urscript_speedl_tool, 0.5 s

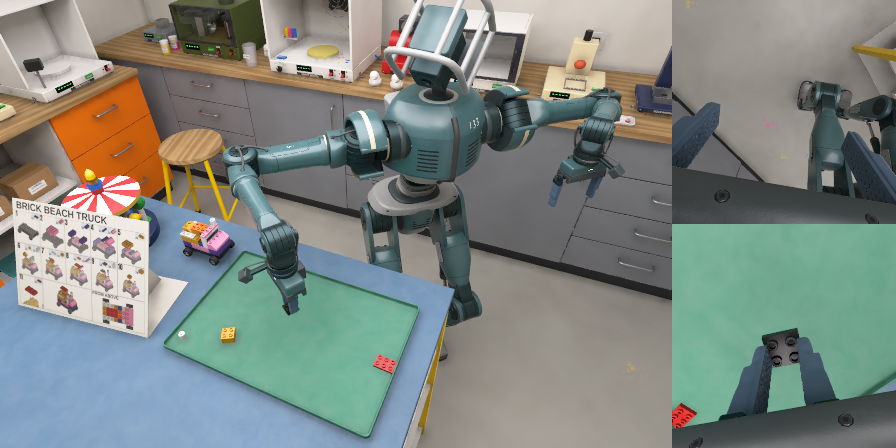R -148 807 646, 0 100 0, -53 0 85, 24. L 621 759 950, 1 100 0, -97 1 -26, 110. Base. Camera 906, -3 66 75, 100 5 0

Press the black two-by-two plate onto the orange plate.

speedl(in_tool([0.033, 0.231, -0.033, 0.01, 0.00, -0.36]), a=5) # right
rq_move(224) # right
speedl(in_tool([0.000, 0.000, 0.000, 0.00, 0.00, 0.00]), a=5) # left
rq_move(0) # left
set_base([0.000, 0.000, 0.000])
